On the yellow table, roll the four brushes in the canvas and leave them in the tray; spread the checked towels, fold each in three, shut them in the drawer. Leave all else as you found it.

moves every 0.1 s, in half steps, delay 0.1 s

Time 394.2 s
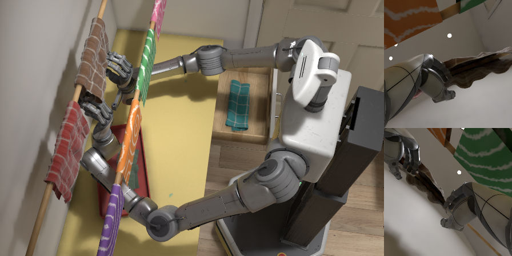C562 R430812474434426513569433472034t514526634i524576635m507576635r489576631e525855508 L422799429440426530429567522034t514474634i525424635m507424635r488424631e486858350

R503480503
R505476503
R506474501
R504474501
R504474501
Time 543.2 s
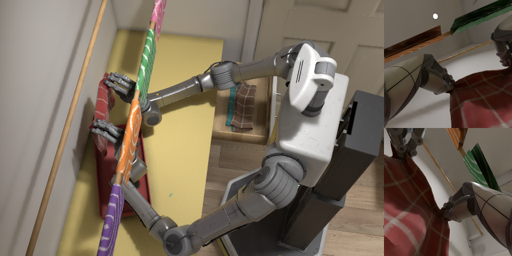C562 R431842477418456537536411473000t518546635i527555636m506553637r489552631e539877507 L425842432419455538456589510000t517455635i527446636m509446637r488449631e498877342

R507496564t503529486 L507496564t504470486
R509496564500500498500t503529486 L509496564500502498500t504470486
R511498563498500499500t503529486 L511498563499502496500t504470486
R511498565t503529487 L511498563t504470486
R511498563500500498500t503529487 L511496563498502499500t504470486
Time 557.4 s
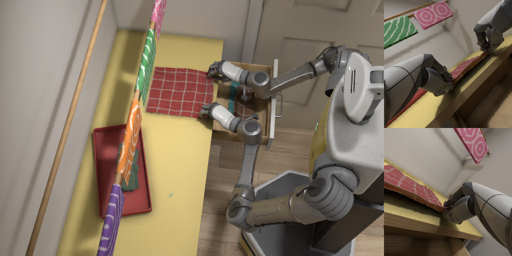C562 R526915532442575531434434536002t518544632i526561636m507563636r489565633e656886532 L521915485446576537563566458003t518456632i526437637m508436636r488436632e552893368

R509496496t497483500i498511499m500512499r500510498 L509496496t498515500i499489499m499491498r500490498
R515502494t498485500r500505499 L514502497t498513500i499495499r500494499
R519504495t497485501 L518504498t498513500m500497500
R524506496t497484501 L524506496t498514501
R528508495t497483502 L528508495t497515501
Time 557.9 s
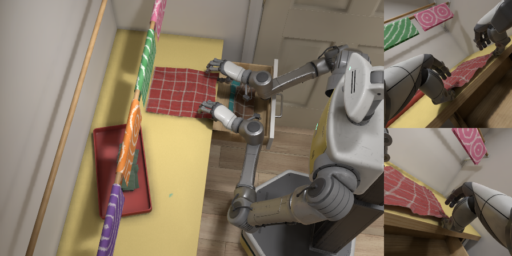C562 R529914531442575532434434536042t515526632i524584635m507584635r489584631e658885532 L523914484446575537562566458043t514475633i525416635m507416635r488416631e553894368

R528508495t497481502 L528508495t497517501
R528508495t496479502e520492499 L528506495t497518501e509504502
R523496494t500501500e517490504 L524498496t499504501
R521490495t501509500e515490503 L521490495t501494501
R518484496t502510500e511492504 L518486496t501491500
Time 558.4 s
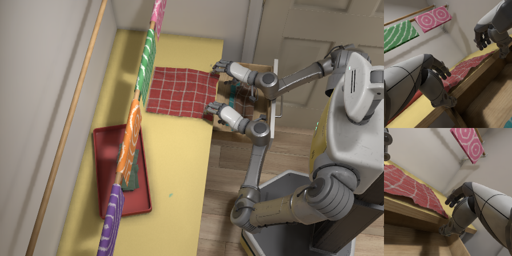C562 R535915531442575531434434536060t512508634i524584635m507584635r489584631e664884532 L529915484446575537562566458059t512491634i525416635m507416635r488416631e556896368

R512478497e508490506 L512478497
R503476497e500492508 L504476499
R498474499 L498474499t500499500
R496480499 L498480499
hold
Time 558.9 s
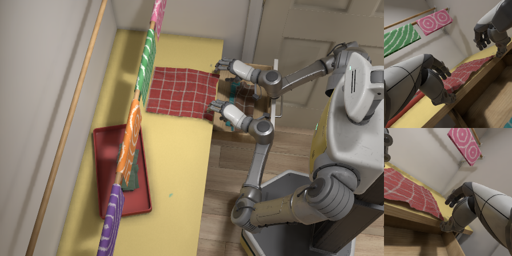C562 R537910531442575531434434536050t513517634i524584635m507584635r489584631e666881533 L531910483446576537563566458050t513482634i525416635m507416635r488416631e556896368

L500496498
hold
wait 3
R497504497t500498500i500503500m500502500r500503500 L497506497t500502500i500498500m500497500r500498500
R494512493500500498500t499496500i500505500m500505500r500505500 L495514497500500498500t499505500i500495500m500495500r500495500
R490520492m500504500r500505500 L491522496
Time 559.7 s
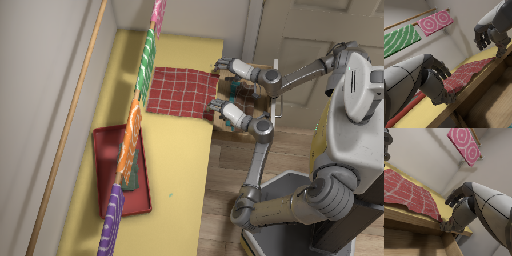C562 R537910531442575531434434536051t513517634i524584635m507585635r489584631e665881533 L531910483446575537562566458051t513482634i525416635m507416635r488415631e556896368

R488526493499500496500 L486526495498500499500
R488526493 L486528493498500499500
R488524493498500499500 L488526495497498497500
R490522494498500499500e485508497 L491524496e496496499
R492522494497500497500 L491522496499500496500
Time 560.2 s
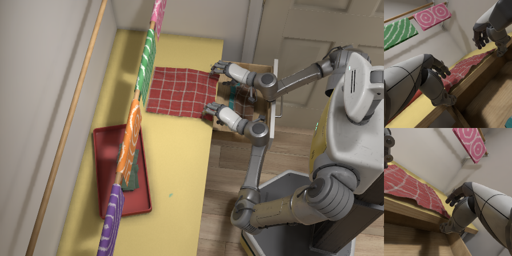C562 R533916529444577531432436537058t513514634i524589635m507588635r489589631e662885531 L528917483447577535564563457060t512487634i525411635m507412635r488411631e556896367

R493518498499500496500 L491520496
R493516498 L493518498500500498500
R496514499500500498500 L496514499
R498512499 L498512500
R498508499 L498510499
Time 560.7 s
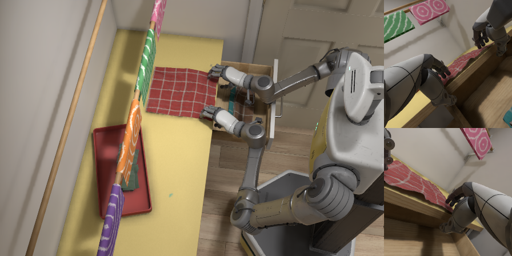C562 R531922529446579530431438538058t513514634i524589635m507588635r489589631e659887530 L525922482449579534565562456060t512487634i525411635m507412635r488411631e556896367

R500506498 L500506498
hold
hold
hold
R504498499t500503500i500498500m500498500r500498500 L504498499t500497500i500502500m500502500r500502500
R508496498t501506500i500495500m500495500r500495500 L508496498t501494500i500505500m500505500r500505500
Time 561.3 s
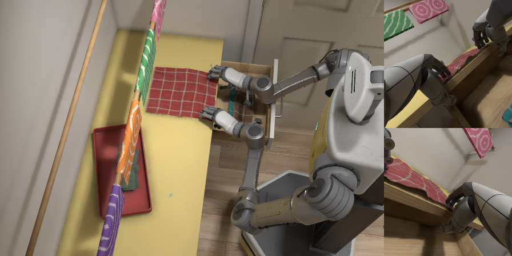C562 R531924529446579530431439538059t513514634i524589635m507589635r489589631e659887529 L525924483449579535565562456060t512487634i525411635m507411635r488411631e556896367

R510494498 L510494500
R510494500t501505500i500495500m500495500r500495500 L510494500t501495500i500505500m500505500r500505500
R508494500t501504500i500495500m500495500r500495500 L510494500t501496500i500505500m500505500r500505500
R508494500i500495500m500495500r500495500 L510494500i500505500m500505500r500505500
R510494500t501503500i500495500m500495500r500495500 L510494500t501497500i500505500m500505500r500505500
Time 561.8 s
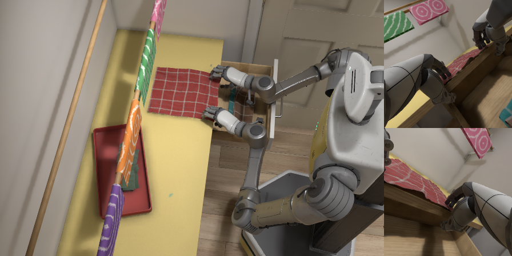C562 R533923529446579530431439538047t514521634i524583635m507584635r489583631e661886530 L527923483449579534565562456047t514480634i525417635m507417635r488418631e557896367

R510494500t501504500i500495500m500495500r500495500 L510494500t501497500i500505500m500505500r500505500
R510494500i500495500m500495500r500495500 L510494500t501497500i500505500m500505500r500505500
R510494500t501504500i500495500m500495500r500495500 L510496500t501497500i500505500m500505500r500505500
R510494500t501504500i500495500m500495500r500495500 L510496500t501497500i500506500m500505500r500505500
R510494498t501504500i500494500m500495500r500495500e504492507 L510494500t501497500i500506500m500506500r500505500
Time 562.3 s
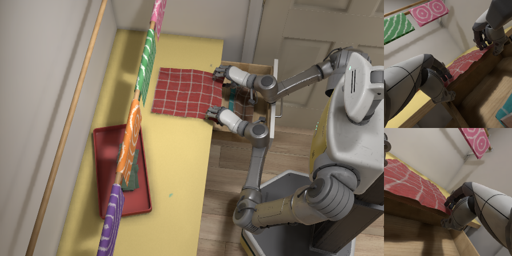C562 R535922529446579530431439538035t514525634i525576636m507578636r489575631e663885530 L529922483449579535565562456036t514476634i525424636m507423636r489425631e558897368

R508494498t501504500i500494500m500494500r500495500 L510494500t501497501i500506500m500506500r500505500
R508494500t501504500i500494500m500494500r500495500 L510494500t501497500i500507499m500506499r500505500
R510494500t501504500i500494500m500494500r500495500 L510496500t501496500i500507499m500506499r500505500e497498505
R510494500t501504500i500493499m500494499r500495500 L508496500t501495500i500506500m500506500r500505500
Rt501504500i500493499m500494499r500495500 L504496501i500505500m500505500r500505500
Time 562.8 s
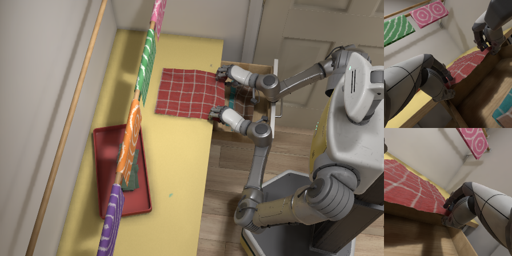C562 R537920529446579529431439538021t515531634i525569636m507570636r489567631e665884531 L532921483449579535565562456023t515471634i525433635m507431635r489433631e559897368

R498496500t501504500i500493499m500494499r500495500 L498496500t501496500i500505500m500506500r500505500
R496496501t501504500m500495500r500495500 L496496501t501495500i500506500m500507499r500505500
R496494501t501504500i500495500m500495500r500495500 L496494501t501495500i500505500m500506499r500505500
R496494501t501504500i500495500m500495500r500495500 L496494501t501495500i499506500m500506499r500505500
R496492501t501504500i500495500m499495500r500495500 L496494501t501495500i499506499m500506499r500505500
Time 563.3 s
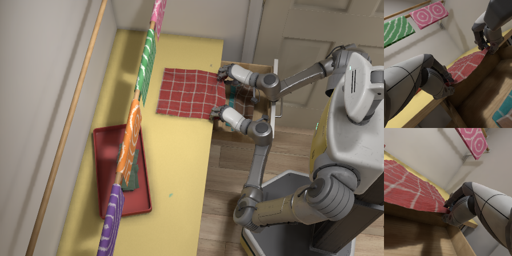C562 R537919530446579530431439538008t516537634i525561635m507562635r489559631e665883532 L532920484449578535565562456009t516464634i525441636m507437636r489441631e558897369

Rt501504500i500494500m499495500r500495500 Lt501495500i500506499m500505500r500505500
Rt501504500i500494499m500495500r500495500 L500496498t501495500i500505499m500505500r500505500
Rt501505500i500494499m500495500 Lt501494500m500506500r500503500
Rt501506500m500494500 Lt501493500m500507499
Rt501503499i499498499m500498499 Lt501492497i498505498m499504498
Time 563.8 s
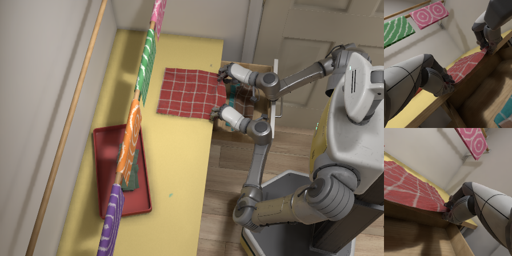C562 R537918530446579530431439538000t517540635i526555636m507556636r489552632e664883532 L531919485449579535565562456000t517460635i526446636m507442637r489448631e558897369

Rt502515495i497491497m500495497 Lt502480493i497512496m499508496
Rt503526490i495486494m499491495 Lt504469487i495517492m499511494
Rt504533486i495481492m499489495 Lt504466485i494519491m499512494
Rt504532486 Lt504466485i494517492
Rt504531486 Lt504467485
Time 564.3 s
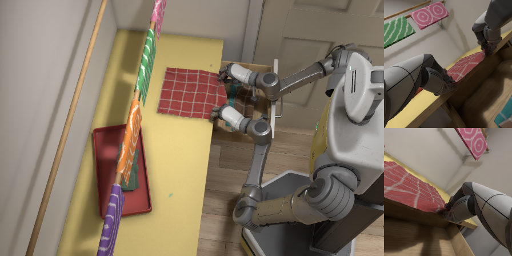C562 R537918530446579530431439538000t517542635i523555636m506554636r489551631e664883532 L531919485449578535565562456000t517459635i527447635m507444636r489449631e558897369

Rt504531486 Lt504468486
Rt504531486 Lt504468486i494520491
Rt504531486 Lt504469486
Rt504531486 Lt504469486
Rt504531486e508520473 Lt504469486
Rt504531486e516538445 Lt504469486
Rt504531486e518546430 Lt504469486
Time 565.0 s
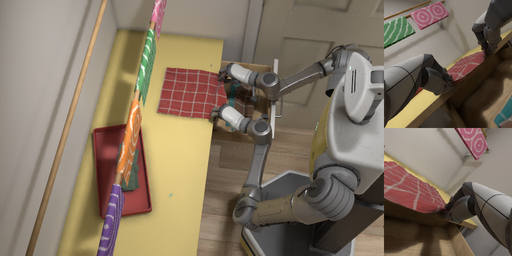C562 R537918530446579530431439538000t517542635i523554636m507553636r489551631e665884530 L531919485449578535565562456000t517457635i527445636m506445636r489449631e558897369

Rt504531486e513546427 Lt504469486
Rt504531486e508540432 Lt504469486
Rt504531486 Lt504469486
Rt504531486 Lt504469486
Rt504531486 Lt504469486
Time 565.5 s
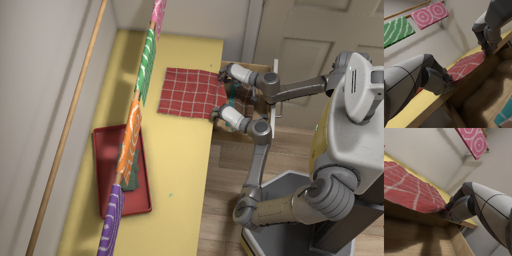C562 R537918530446579529431439538000t517542635i523554636m507553636r489551631e668894515 L531918485449578535565562456000t517457635i527445636m506445636r489449631e558897369

Rt504531486 Lt504469486
Rt504531486 Lt504469486
R501498498t504531486 L503500497t504469486
R506494499t504531486 L509496494t504469486
R510490498t504531486 L515492492t504469486
R514488497500500502500t504531486 L521488493t504469486
R518490496t504531486 L523488494t504469486
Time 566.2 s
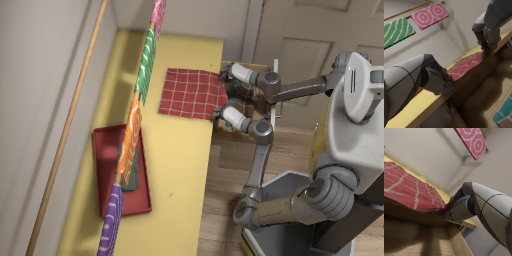C562 R538917530446579530431439538000t517542635i523554636m507553636r489551631e669893515 L533918484449579534565562456000t517457635i527445636m506446636r489449631e559897369

R521494495t504531486 L525492494t504469486
R524496496t504531486 L530496495498500499500t504469486
R528496495t504531486 L534498494t504469486e511504504
R532496495500500498500t504531486 L535496494t504469486e511504504
R534498494t504531486 L535496494t504469486e513506503
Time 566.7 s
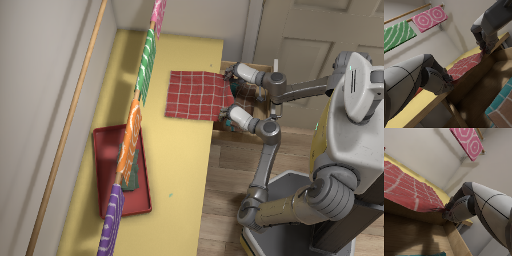C562 R544916529446579530431438538000t517542635i523554636m507553636r489551631e675892513 L540917483449579534566561456000t517457635i527445636m506446636r489449631e562899369

R534498494t504531486 L535496494t504469486
R530498495t504531486 L532496495t504469486
R526496496t504531486 L528498495500500498500t504469486
R518496498t504531486 L519498495t504469486
R510492498500500498500t504531486 L512492497500500498500t504469486
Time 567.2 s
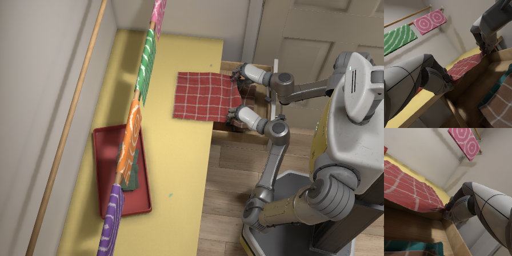C562 R552916528446579529431439538000t517542635i523554636m507553636r489551631e683889511 L548916482450580534566560456000t517457635i527445636m506446636r489449631e566901369

R504484499496498493500t504531486 L504484499497498495500t504469486
R498476500495498489500t504531486 L498474499493498489500t504469486
R494468501493498487500t504531486 L494466499491498488500t504469486
R490462500492496485500t504531486 L488460501491496488500t504469486e491492525
R482458500491494481500t504531486 L478456503490496484500t504469486
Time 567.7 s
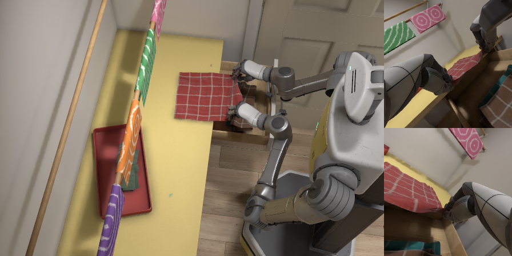C562 R552911529452584525426446540000t517542635i523555636m507553636r489551631e681885519 L548911482456585529571553454000t517457635i527445636m506446636r489449631e567901372

R472460503491494478500t504531486 L466456504487496480500t504469486
R460468505488496476500t504531486 L456464504486496477500t504469486
R454476505488496474500t504531486e414456580 L450474506486494477500t504469486e476478539
R452484505490494476500t504531486 L448486506487494479500t504469486e458468533
R452492505491494478500t504531486 L446494507487496480500t504469486e449464527
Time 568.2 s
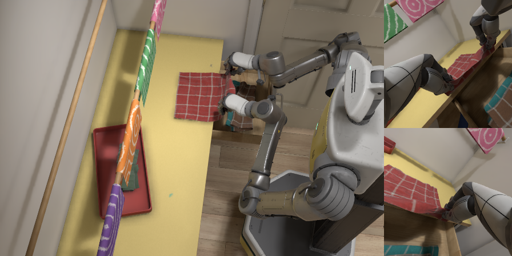C562 R543904530470594514415466540000t517543635i523555636m507553636r489551631e665875540 L538903483472595517582533452000t517457635i527445636m506445636r489449631e563897380

R450500506491494478500t504531486 L448500504487496480500t504469486e456468523
R452504505491496478500t504531486 L450506504489496480500t504469486e455466519
R454508507491496480500t504531486 L452512505490496482500t504469486e456464515
R456514504491496481500t504531486 L454518505492496483500t504469486e466472514
R462518505492496483500t504531486 L462522503492496483500t504469486
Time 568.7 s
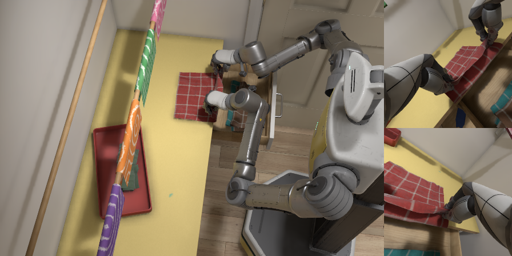C562 R531906531488599505408487538000t517543635i523555636m507553636r489551631e645868550 L526905485489599506587512453000t517457635i527445636m506446636r489449631e551888386

R472520503492496485500t504531486 L469524501492496485500t504469486
R482518502496498491500t504531486 L482522500494498491500t504469486
R490518500499498494500t504531486i497481491 L489520498497498495500t504469486
R494516499499498496500t504531486 L493518498t504469486
R496514499499500496500t504530486 L495518497499500496500t504469486
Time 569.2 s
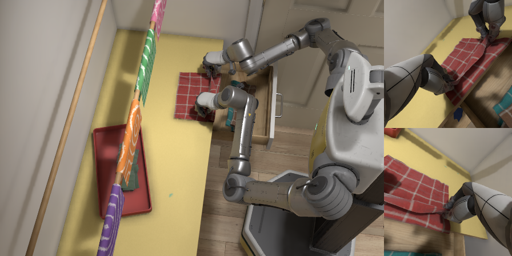C562 R525912532498600501407498536000t517543635i525555636m507554636r489551631e634867551 L520911486499600500589501455000t517457635i527445636m506446636r489449631e549885388

R496514499499500496500t504530487i495482492 L497518497499500496500t504469486e491492498
R498512499499500496500t504530486 L498514499t504469486e485490499
Rt504530487 L500506498500500498500t504469486e490492500
R502500500t504530486 Lt504469486
Rt504530486 L501498496t504469486
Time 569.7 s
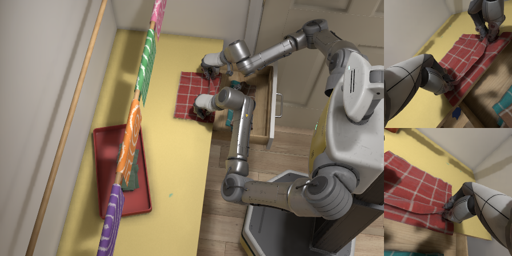C562 R524915532501600500407501536000t517544635i525554636m507554636r489551631e632868550 L519915486502600499589498455000t517457635i527445636m506446636r489449631e547884388

Rt504530486 Lt504469486
Rt504530486 Lt504469486
Rt504530486 Lt504469486
R501498498500500498500t504530486 L503500497t504469486
R506498499497500495500t504530486 L507498496497500497500t504469486
R510498498496500491500t504530486 L511498495494500491500t504469486
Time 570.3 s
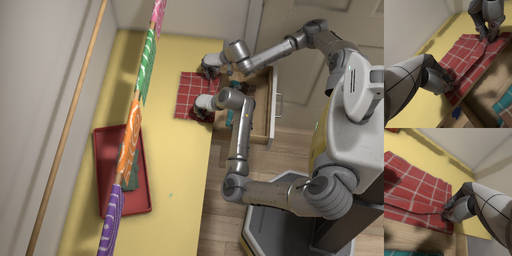C562 R524915532502600499407502536000t517544635i525554636m507554636r489551631e632867551 L519915486502600499589498454000t517457635i527445636m506446636r489449631e547884388

R512496497495500489500t504530486 L513498495493500487500t504469486e493488512
R512496497497500486500t504530486 L513498495493500487500t504469486e486484510
R512496497497500486500t504530486 L513496495493500489500t504469486e481482509
R511496495495500487500t504530487 L513496495493500489500t504469486e483484508
R512496497495500487500t504530486 L513496495495500489500t504469486e485484508
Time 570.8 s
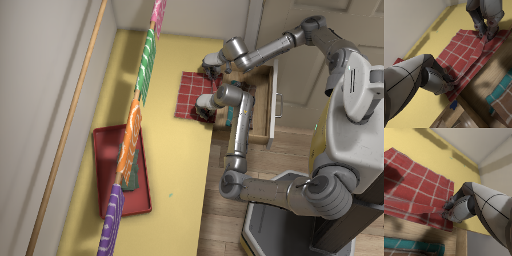C562 R528915531513599495408514536000t517544635i525554636m507554636r489551631e630865552 L523915485512599493588486455000t517457635i527445636m506446636r489449631e546882390

R512494497495498489500t504530486 L511496495495500489500t504469486e487484507
Rt504530486 L507498496t504469486e491488506
R504496499500500498500t504530486 Lt504469486
Rt504530486 Lt504469486
Rt504530486 Lt504469486
Rt504530486 Lt504469486
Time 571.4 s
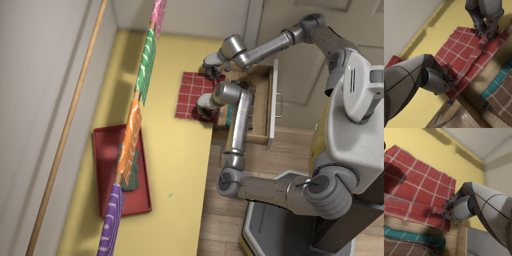C562 R530915531519598493409521535000t517544635i525554636m507554636r489551631e628862553 L525914485518598491587479455000t517457635i527445636m506446636r489449631e543879391

Rt504530486 Lt504469486
R500496500500500502500t503528487i495483492m499491495r500501500 Lt503471487i494518492m500509495r500499500
R498496500501500504500t501514494i498496498m499501498r500509501 L500498498501500504500t501485493i497506497m500499498r500491501
R496498501501500506500t498492498i499513500m499513500r500518502 L498498499503500505500t498507499i500488500m500483501r500478502
R496498501504500507500t497479500i499521501m499523500r500528502 L496500499504500507500t497520500i499479500m499479500r500476500
R496498499504500509500t496476500i500523499m499522499r500520500 L496500499504500507500t496524500i499479500m499482499r500485499
R496498499502500510500t497484501i499515499m500514499r500511498 L496498501504500507500t497516500i499486499m500489499r500491498
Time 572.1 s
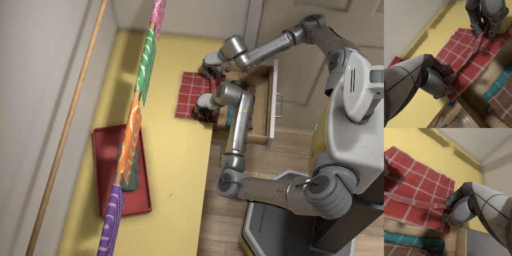C562 R528915531515599495408516535021t516532634i526569636m507571636r489574634e629863553 L524915485515599493588484455022t516467634i526430636m507428636r489427632e543880390

R498498499502500508500i499506499m500505500 L496498501504500507500m500495500
R498498500504500507500t500499500 L496498501504500509500i500499499r500497500
R496498499504500507500t500501500m500499500 L498498500504500507500t500499500
R496498499504500507500m500499500 L498498499504500507500t500499500
R496498499502500508500 L496498501504500507500
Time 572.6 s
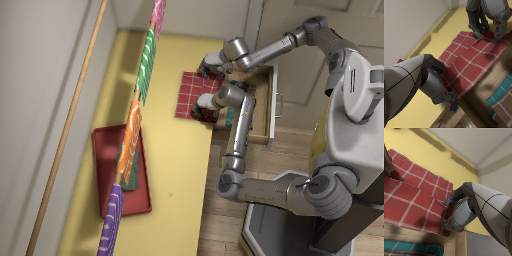C562 R527915532508600497407509535040t514522634i525579635m506579635r489579631e631865552 L522915486508600496589491455040t514478634i525421635m506421635r489421631e543880389

R496498501501500506500 L496498501503500505500
R496498501 L496498501
R496498499 L496498501
R496498499 L496498501
L498498500
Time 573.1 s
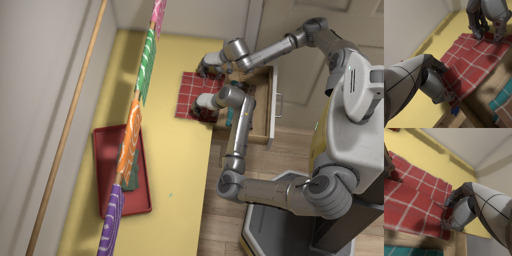C562 R525915532505600498407505535039t514523634i525579635m506579635r489580631e632866551 L521915487505600497589494455040t514477634i525421635m506421635r489421631e543880389

R498498500 L498498499
R492498500 L491498498
R485498499 L485498499
R482498500 L482498500
R480496501 L482496500
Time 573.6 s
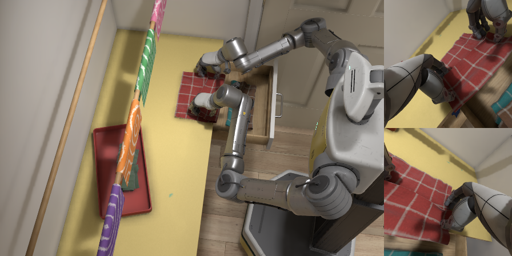C562 R523915533505600498407506535039t514523634i525579635m506579635r489580631e630866551 L518915487505600497589494455040t514477634i525421635m506421635r489421631e542879389

R484494500 L484496500
R487490499 L487492499
R489484498 L490484500
R494476499 L494476499
R500472498 L500472498
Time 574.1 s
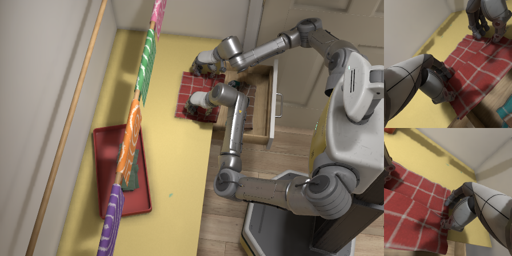C562 R519913533505600498407505535039t514523634i525579635m506579635r489580631e626866551 L514913488505600497589494455040t514477634i525421635m506421635r489421631e541878389

R505470497 L505470497
R509474496 L510476498
R510482498 L512484497e494494501
R508490498 L507490496
hold
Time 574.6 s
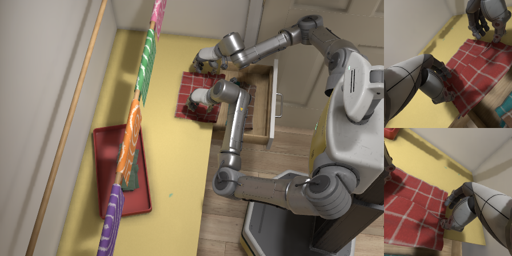C562 R520908533505600498407505536039t514523634i525579635m506579635r489580631e626864552 L516907487505600497589494455040t514477634i525421635m506421635r489421631e540876390

L500498498
hold
hold
R511494495504502507500t500499500m500501500 L511494493504500507500t500501500i500499500m500499500r500499500
R523492492505504513500t499496500i500504500m500504500r500504500e533504500 L520492491507502513500t499505500i500495500m500496500r500495500
R538488487509504519500t499495500i500505500m500505500r500505500 L532488486510504518500m500495500
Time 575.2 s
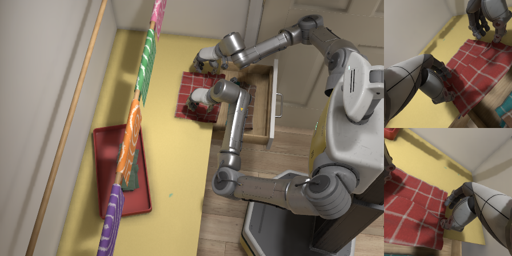C562 R520907533503600499407504536039t514523634i525579635m506579635r489580631e627864553 L516907487503600498589496455040t514477634i525421635m506421635r489421631e539876390

R544488485509504522500 L537488483511506522500
R546492485512506526500 L539490482514506523500
R542496486513506528500 L537496483514506525500
R540500486512506526500 L534502486514506525500
R538504487512506526500 L534506486514504523500e507516470
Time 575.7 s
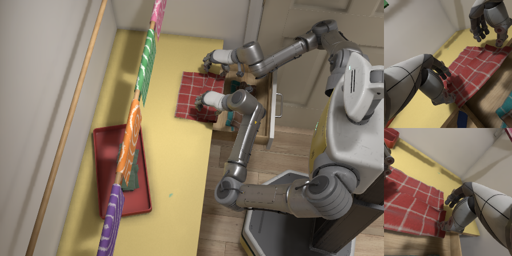C562 R530905530483598508410481540049t513518634i525584635m506584635r489584631e644869549 L524905484484598509585519451050t513482634i525416635m506416635r488416631e542882382

R538510487512506526500 L531510484514504523500
R536514487513504528500 L531514484516504525500
R534518488515504527500 L529520485516504525500
R532522488514506525500 L527524485516504523500
R526524490512506526500e555544427 L522524489514506523500
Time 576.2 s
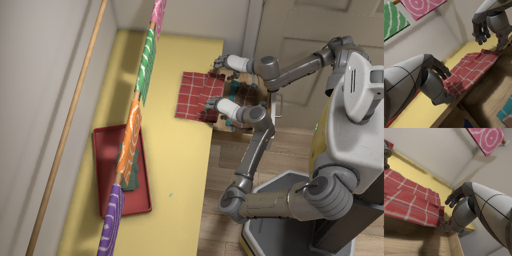C562 R538907528461590520419456540049t513518634i525584635m506584635r489584631e662880536 L531907481463590523577544453050t513482634i525416635m506416635r488416631e545887373

R519526493512506526500e546542427 L516526490514506523500
R509528496511504520500 L509526494512504518500
R501528496507502513500 L501526498509502510500
R493530498 L494528499e499498496
R487532499 L485530499500500502500
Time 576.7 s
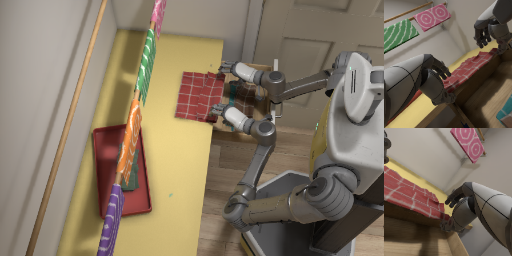C562 R541913527447579530431439538049t513518634i525584635m506584635r489584631e672889520 L534914480449579534566561456050t513482634i525416635m506416635r488416631e548891368

R486530501 L484528500
R488526501 L487526499
R492520500 L491520498
R493516498 L494516499
R498510499 L498510499
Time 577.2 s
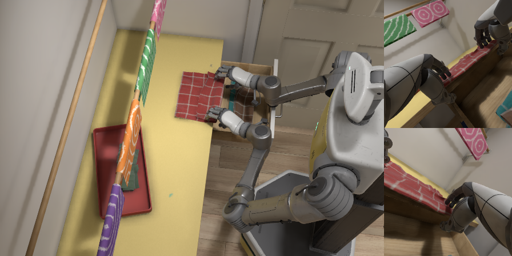C562 R538921528446579530431438538049t513518634i525584635m506584635r489584631e669893516 L531921480449579534565562456050t513482634i525416635m506416635r488416631e548891368

R500504498 L500506498
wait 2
Lm500501500
hold
Rt501503500i500499500m500498500r500498500 Lt500497500i500501500m500502500r500502500
R500498500t501506500i500495500m500495500r500495500 L502498500t501495500i500504500m500505500r500505500
Rt501506500r500495500 L502496501m500505500
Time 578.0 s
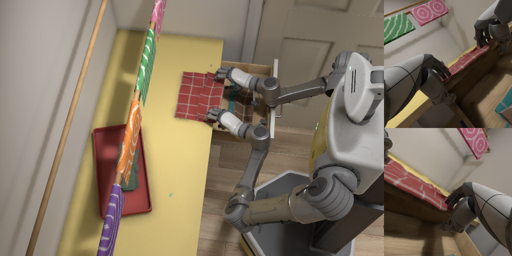C562 R538923528446579530431438538049t513518634i525584635m506584635r489584631e669894515 L530923480449579534565562456050t513482634i525416635m506416635r488416631e548891368

R500496500t501505500i500495500m500495500r500495500 L502494501t501496500i500504500m500506499r500505500
R500496500t501504500i500495500m500494500r500495500 L504494501t501496500i500504500m500506499r500505500
R500496502t501503500i500495500r500495500 Li500504500m500506499r500505500
R500496502t501503500i500495500m500494499r500495500 L504496499t500497500i500504500m500505500r500505500
R500496502t501503500i500495500m500494499r500495500 L504494501t500497500i500504500m500505500r500505500
